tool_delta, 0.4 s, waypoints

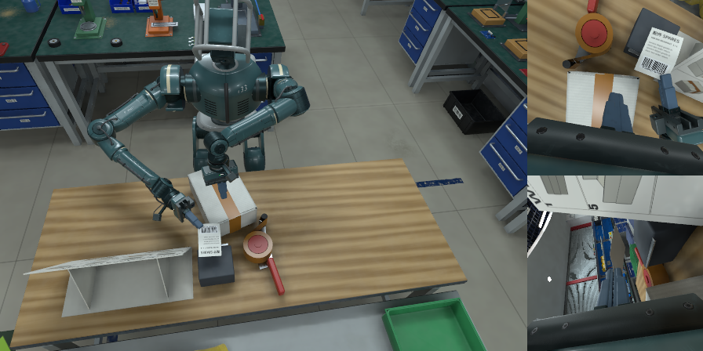R -168 1018 566, 72 6 -69, -4 100 4, 0. L -88 947 650, 9 97 -23, -94 0 -34, 0. Base. Camera 1167, 4 79 61, 100 -5 0

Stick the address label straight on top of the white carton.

R496500494501498500500 L497502499500500500540 B500500500
